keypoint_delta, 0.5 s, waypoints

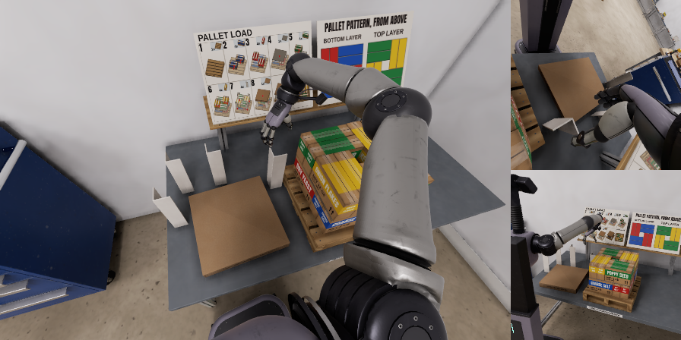R 77 454 479, 17 98 10, -77 20 -60, 74, tips 12 -4 104, 17 83 105, 3 82 105, -10 83 102. Base. Head -23 53. Camera 788, 0 80 60, 100 0 0

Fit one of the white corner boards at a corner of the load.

R500500500503498502496500497t500500500i500500500m500501500r500500500 B523463586
